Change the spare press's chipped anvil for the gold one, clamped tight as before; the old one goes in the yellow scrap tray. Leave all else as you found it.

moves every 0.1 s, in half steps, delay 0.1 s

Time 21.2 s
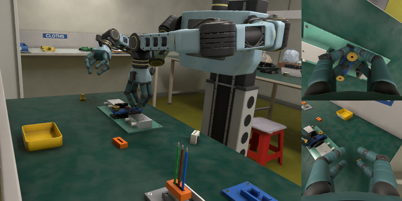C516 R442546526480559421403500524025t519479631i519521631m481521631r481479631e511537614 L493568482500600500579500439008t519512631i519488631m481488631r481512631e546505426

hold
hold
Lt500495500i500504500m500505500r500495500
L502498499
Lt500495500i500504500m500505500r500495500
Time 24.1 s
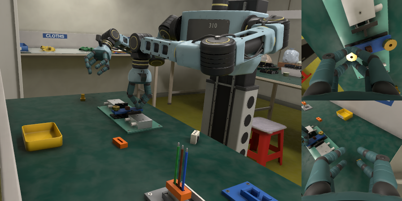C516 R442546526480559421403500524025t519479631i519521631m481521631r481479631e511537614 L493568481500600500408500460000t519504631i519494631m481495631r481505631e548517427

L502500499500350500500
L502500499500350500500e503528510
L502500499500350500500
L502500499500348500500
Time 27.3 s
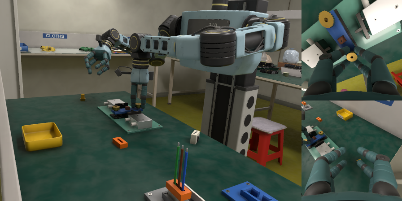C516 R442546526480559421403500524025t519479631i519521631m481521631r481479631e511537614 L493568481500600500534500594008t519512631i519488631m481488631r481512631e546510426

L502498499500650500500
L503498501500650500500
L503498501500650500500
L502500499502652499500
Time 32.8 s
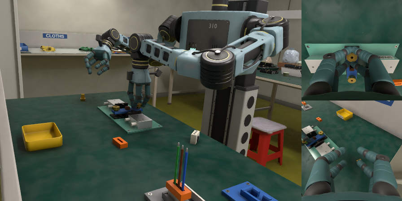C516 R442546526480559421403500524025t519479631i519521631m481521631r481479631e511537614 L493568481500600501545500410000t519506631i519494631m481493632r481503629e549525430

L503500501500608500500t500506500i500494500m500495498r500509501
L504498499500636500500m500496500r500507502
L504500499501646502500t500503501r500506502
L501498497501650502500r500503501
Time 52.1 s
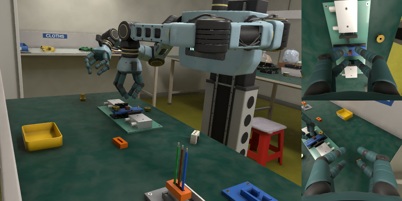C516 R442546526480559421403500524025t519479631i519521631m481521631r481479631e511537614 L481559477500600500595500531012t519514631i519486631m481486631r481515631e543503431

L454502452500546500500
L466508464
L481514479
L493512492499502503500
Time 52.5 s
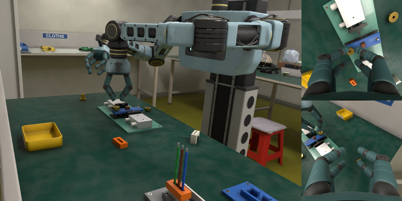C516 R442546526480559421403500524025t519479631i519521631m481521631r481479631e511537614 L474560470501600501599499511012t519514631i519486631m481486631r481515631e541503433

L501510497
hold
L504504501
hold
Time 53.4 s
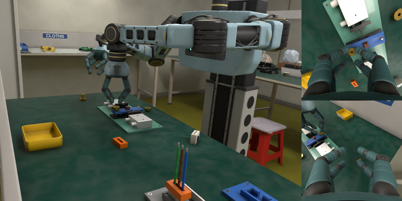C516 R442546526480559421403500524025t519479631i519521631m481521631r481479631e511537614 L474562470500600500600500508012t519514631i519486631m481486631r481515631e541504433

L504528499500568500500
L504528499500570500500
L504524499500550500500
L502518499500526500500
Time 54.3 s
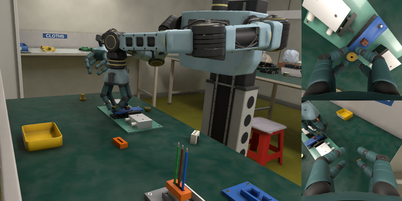C516 R442546526480559421403500524025t519479631i519521631m481521631r481479631e511537614 L474568470500600500594500467012t519514631i519486631m481486631r481515631e541506434

hold
Lt500495500i500505500m500505500r500495500
Lt500495500i500505500m500505500r500495500
Lt500495500i500505500m500505500r500495500
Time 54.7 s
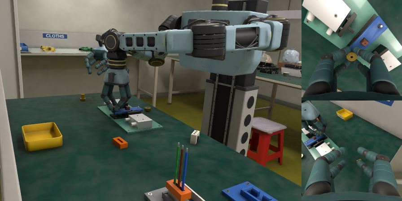C516 R442546526480559421403500524025t519479631i519521631m481521631r481479631e511537614 L474568470500600500594500467001t519508631i519491631m481491631r481509631e541506434

Lt500499499i500501499m500502499r500498499
Lt500497497i500507496m500507496r500493496
L504498499501492502500t500493496i500513493m500513493r500486493
L504498499501474502500t500489495i500517491m500517491r500483491
L504498499500434500500
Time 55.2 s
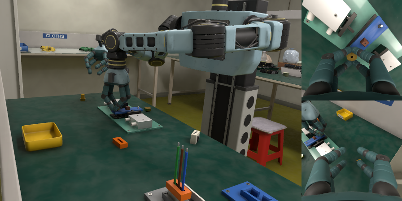C516 R442546526480559421403500524025t519479631i519521631m481521631r481479631e511537614 L474568470500600500595500469000t519506630i519494630m481494630r481506630e541506433

L504498501500392500500t500491496i500515492m500515492r500485492
L503498501500364500500
L503498501500354500500t500490495i500517491m500517491r500483491e503510501
L503498501500350500500t500488494i500519489m500517490r500483490
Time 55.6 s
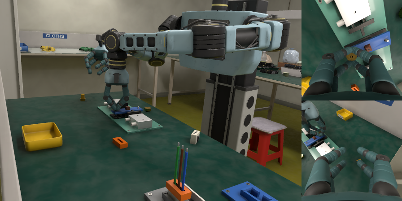C516 R442546526480559421403500524025t519479631i519521631m481521631r481479631e511537614 L474568470500600500592500540000t519504629i519497629m481496629r481503629e541507433

L504498501500348500500t500489494i500518489m500519488r500482489
L504498501498348501500r500482489
L504498501498348501500
L503498501498350501500
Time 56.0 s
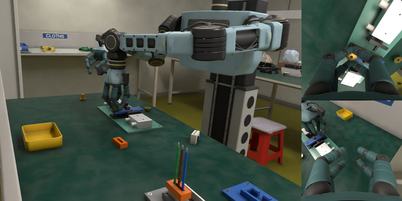C516 R442546526480559421403500524025t519479631i519521631m481521631r481479631e511537614 L474568470500600500537500593000t519504629i519497629m481496629r481503629e541508434

L502498499501350502500
L504498499501348502500
L504498499500348500500e499516504
L503498501500348500500t499489494
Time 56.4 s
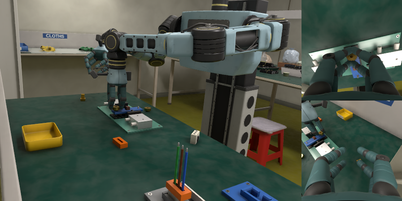C516 R442546526480559421403500524025t519479631i519521631m481521631r481479631e511537614 L474568470500600500451500587000t519504629i519497629m481496629r481503629e542510433

L503498501500348500500m500519489
L503498501498348501500
L504498501500350500500
L503498501500350500500
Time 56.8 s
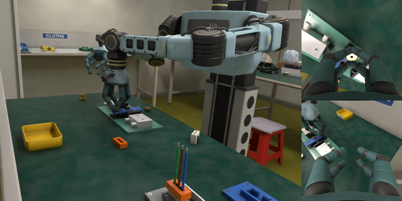C516 R442546526480559421403500524025t519479631i519521631m481521631r481479631e511537614 L474568470500600500401500516000t519504629i519497629m481496629r481503629e542512434

L504498499500350500500
L502498499500348500500
L502498499500348500500
L502500499500348500500
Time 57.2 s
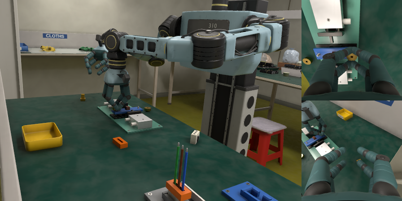C516 R442546526480559421403500524025t519479631i519521631m481521631r481479631e511537614 L474568470500600500425500434000t519504629i519497629m481496629r481503629e542513434

L504500501500348500500
L504500501500348500500
L504498499500348500500
L504500499500350500500
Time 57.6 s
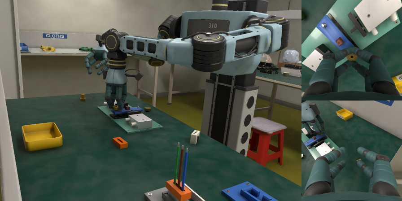C516 R442546526480559421403500524025t519479631i519521631m481521631r481479631e511537614 L474568470500600500516500401000t519505629i519497629m481496629r481502628e542515434

L504500501500358500500e500520508
L504500501500398500500
Lm500520488
hold
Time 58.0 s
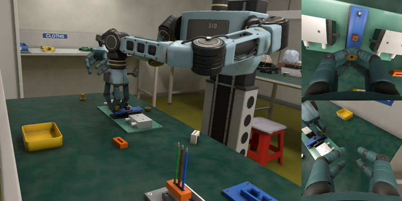C516 R442546526480559421403500524025t519479631i519521631m481521631r481479631e511537614 L474568470500600500571500430000t519505629i519497629m481495630r481502628e543518435

L504498501500496500500
hold
hold
L504500501500512500500t500490495i500516491m500518490r500485492
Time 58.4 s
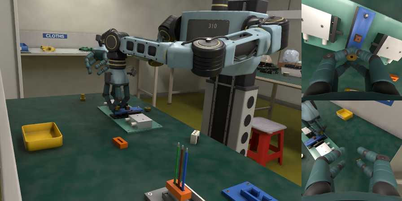C516 R442546526480559421403500524025t519479631i519521631m481521631r481479631e511537614 L474568470500600500574500433000t519505629i519497629m481495630r481502628e543518435

L504500501500530500500t500497498i500506496m500508495r500495497
L504500501500572500500t500505501i500495501m500497500r500506502
L503500501502610499500t500508502i500491502m500493501r500510503
L503498501502638499500t500509503i500490503m500490503r500511503
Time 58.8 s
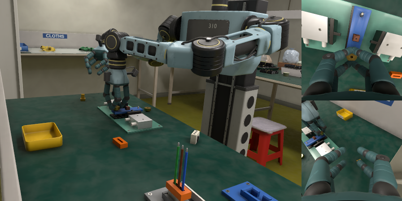C516 R442546526480559421403500524025t519479631i519521631m481521631r481479631e511537614 L474568470500600500556500417000t519506629i519495629m481496629r481504629e542517435

L503498501500650500500i500492502m500490502r500509502
L504498499500652500500t500501500i500497501m500495501r500504501
L504498499500652500500m500499500r500501500
L502500499500652500500i500501500m500502500r500499500
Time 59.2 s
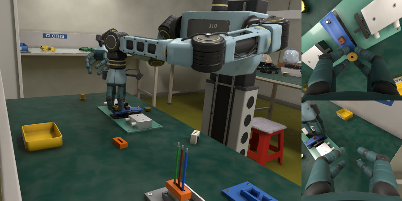C516 R442546526480559421403500524025t519479631i519521631m481521631r481479631e511537614 L474568470501600500463500407009t519512631i519487631m481486631r481514631e542514434

L502498499500652500500
L502498499500650500500
L502498499500650500500r500499500
L502498499502650499500
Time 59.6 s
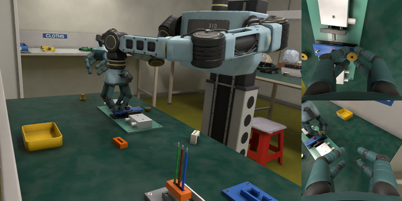C516 R442546526480559421403500524025t519479631i519521631m481521631r481479631e511537614 L474568470501600500408501460008t519512631i519488631m481488631r481513631e541512434

L504500499502652499500
L504498501502652499500
L504498499501652502500
L502498499501650502500
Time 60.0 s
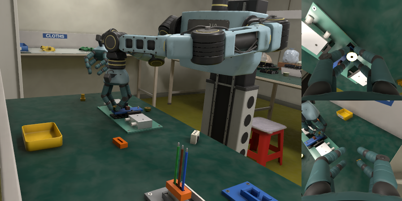C516 R442546526480559421403500524025t519479631i519521631m481521631r481479631e511537614 L474568470501600499417501556008t519512631i519488631m481488631r481512631e541510434

L502498499501650502500
L502500499500650500500
L502500499500652500500
L502498499500652500500
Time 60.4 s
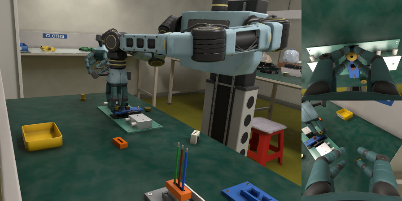C516 R442546526480559421403500524025t519479631i519521631m481521631r481479631e511537614 L474568470500600499480501598008t519512631i519488631m481488631r481512631e541508434

L503498501502652499500
L504498499502650499500
L504500499500650500500
L504498499500650500500
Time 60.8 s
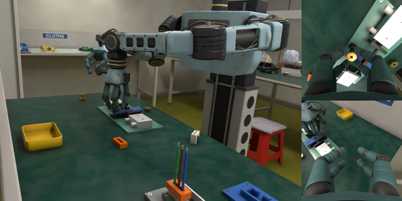C516 R442546526480559421403500524025t519479631i519521631m481521631r481479631e511537614 L474568470500600500564500577008t519512631i519488631m481488631r481512631e541507433

L503498501500652500500
L503498501502652499500
L502498499502644499500
L502498499500602500500
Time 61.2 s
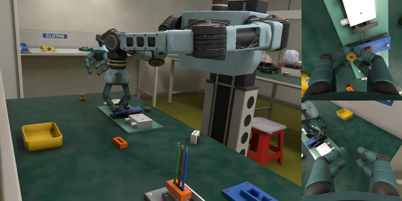C516 R442546526480559421403500524025t519479631i519521631m481521631r481479631e511537614 L474568470500600500600500499008t519512631i519488631m481488631r481512631e541506433

L502500499500554500500
hold
hold
L504498499
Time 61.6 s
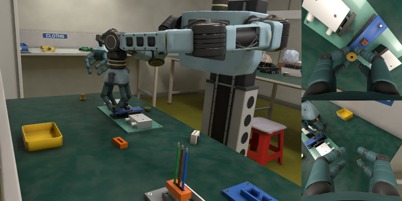C516 R442546526480559421403500524025t519479631i519521631m481521631r481479631e511537614 L474568470500600500594500465008t519512631i519488631m481488631r481512631e541506433

hold
Lt500496500i500505500m500505500r500495500
hold
Lt500496501i500505500m500505500r500495500
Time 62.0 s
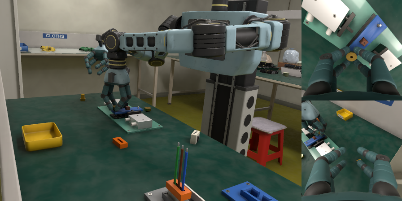C516 R442546526480559421403500524025t519479631i519521631m481521631r481479631e511537614 L474568470500600500594500465001t519509631i519491631m481492631r481509631e541506433

Lt500496501i500505500m500505500r500495500
L503500501501494502500t500499500i500502499m500502499r500498499
L504500501501486502500t500494497i500511495m500511495r500489495
L504500499500456500500t500488494i500519491m500519491r500481491
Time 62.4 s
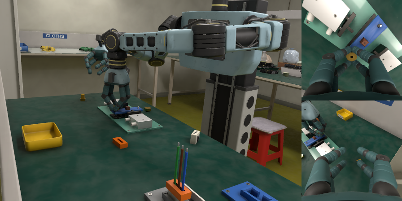C516 R442546526480559421403500524025t519479631i519521631m481521631r481479631e511537614 L474568470500600500595501468000t519507631i519493631m481493631r481507631e541506433

L504498499500414500500i500519491m500519491r500481491
L503498501500376500500e497510505
L503498501500356500500t500488494i500518490m500519490r500481490
L502498499500350500500t500487493i500521488m500522488r500479488
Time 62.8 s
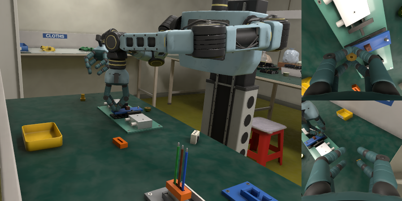C516 R442546526480559421403500524025t519479631i519521631m481521631r481479631e511537614 L474568470500600500596500528000t519506631i519495631m481494631r481505631e541507433

L504500499500348500500t500485492i500523486m500524486r500477486
L504500499498348501500i500524486m500525485r500476486
L504498499498348501500
L504498499498348501500
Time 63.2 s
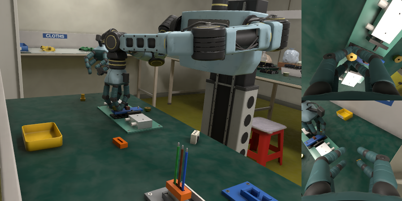C516 R442546526480559421403500524025t519479631i519521631m481521631r481479631e511537614 L474568470500600500538500592000t519506630i519495631m481495631r481505631e541508433

L504498499500348500500
L504500501500348500500
L504500501500348500500
L504500501498348501500e501514504
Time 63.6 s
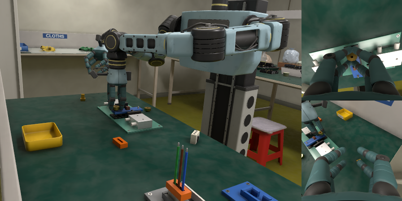C516 R442546526480559421403500524025t519479631i519521631m481521631r481479631e511537614 L474568470500600500452500588000t519506630i519495631m481495631r481505631e541509434

L504500499498348501500
L503500501500348500500i500523486
L502500499500348500500
L502500499500348500500
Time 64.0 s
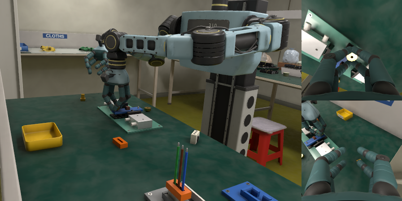C516 R442546526480559421403500524025t519479631i519521631m481521631r481479631e511537614 L474568470501600500400501506000t519506630i519495631m481495631r481505631e542511434

L504500499500348500500
L504500499500348500500
L504500499500348500500
L502500499500348500500
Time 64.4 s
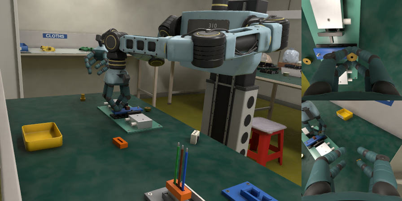C516 R442546526480559421403500524025t519479631i519521631m481521631r481479631e511537614 L474568470500600500425501434000t519506630i519495631m481495631r481505631e542513434

L504500499500348500500
L504500499500348500500e500518506
L504500499500348500500
L504500501500348500500
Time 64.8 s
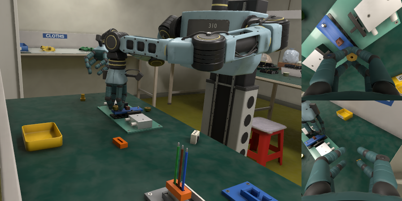C516 R442546526480559421403500524025t519479631i519521631m481521631r481479631e511537614 L474568470500600501516501401000t519506630i519495631m481495631r481505631e542515434

L504500501500350500500
L504500499500376500500
L504500501500422500500
hold
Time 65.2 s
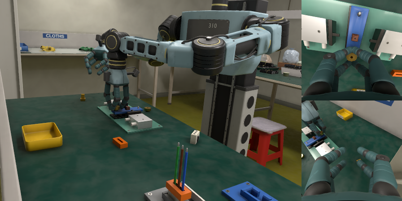C516 R442546526480559421403500524025t519479631i519521631m481521631r481479631e511537614 L474568470500600500573501432000t519506630i519495631m481495631r481505631e543517435

hold
hold
hold
L504500501500514500500m500524486r500477486
L504500499500532500500t499490495i500516491m500517490r500483490
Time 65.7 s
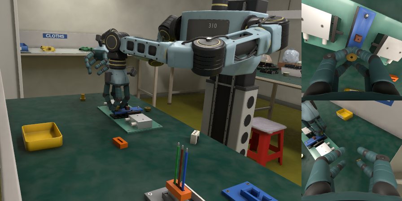C516 R442546526480559421403500524025t519479631i519521631m481521631r481479631e511537614 L474568470499600500574501433000t519506630i519495631m481495631r481505631e543517435

L504500499500572500500t499499499i500503497m500504497r500496497
L504500501500610500500t500506501i500494500m500494500r500506500
L503498501500636500500t500508501i500491501m500493500r500506500
L503498501500648500500t500507501i500492501
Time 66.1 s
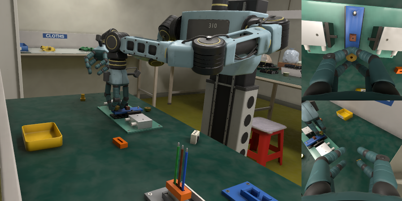C516 R442546526480559421403500524025t519479631i519521631m481521631r481479631e511537614 L474568470500600500538500408000t519508630i519493630m481493631r481508631e543516434

L503498501500650500500r500503500
L502498499500652500500t500501500
L502498499500650500500i500500501
L502498499500652500500i500501500
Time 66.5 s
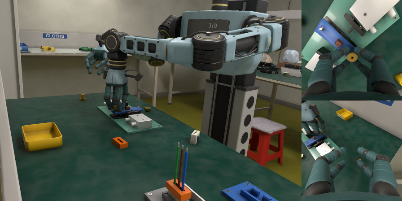C516 R442546526480559421403500524025t519479631i519521631m481521631r481479631e511537614 L474568470500600500443500418009t519512631i519487631m481488631r481512631e542513434

L502500499500650500500
L504498499500652500500
L504498499500650500500
L504498499500652500500
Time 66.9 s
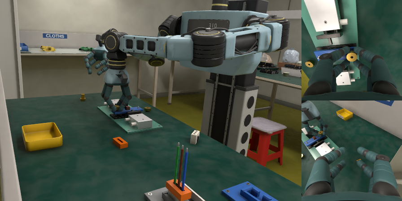C516 R442546526480559421403500524025t519479631i519521631m481521631r481479631e511537614 L474568470501600500402501481008t519512631i519488631m481488631r481512631e542511434

L503500501500650500500
L502500499500652500500
L502498499500650500500
L502498499502652499500e502498499
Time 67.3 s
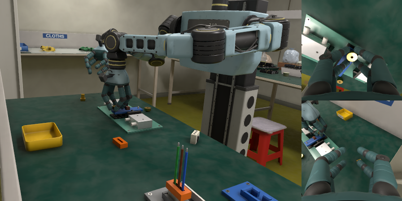C516 R442546526480559421403500524025t519479631i519521631m481521631r481479631e511537614 L474569470501600499424501565008t519512631i519488631m481488631r481512631e541509434

L504498499502652499500
L504498499501652502500
L504498499501650502500
L503498501501650502500
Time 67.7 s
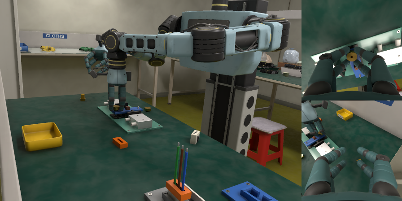C516 R442546526480559421403500524025t519479631i519521631m481521631r481479631e511537614 L474568470500600499503501600008t519512631i519488631m481488631r481512631e542508433

L503498501500650500500
L503500501500652500500
L502500499500652500500
L502500499500652500500
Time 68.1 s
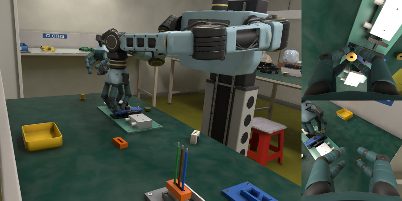C516 R442546526480559421403500524025t519479631i519521631m481521631r481479631e511537614 L474568470499600500579501561008t519512631i519488631m481488631r481512631e542507433

L502498499500650500500
L502498499500642500500
L502498499500602500500
hold
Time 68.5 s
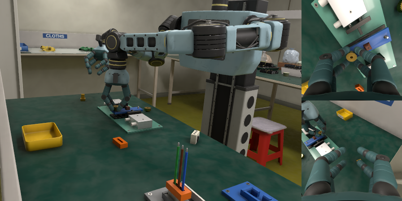C516 R442546526480559421403500524025t519479631i519521631m481521631r481479631e511537614 L474568470499600500598501480008t519512631i519488631m481488631r481512631e541506433

hold
L504498501500504500500
hold
hold
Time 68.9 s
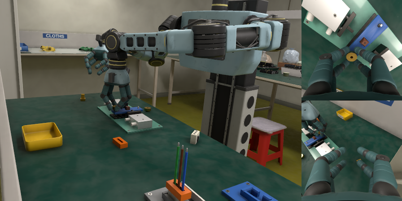C516 R442546526480559421403500524025t519479631i519521631m481521631r481479631e511537614 L474568470499600500594501465008t519512631i519488631m481488631r481512631e541506433

Lt500496500i500505500m500505500r500495500
L502500499
Lt500496500i500505500m500505500r500495500
Lt500496500i500505500m500505500r500495500
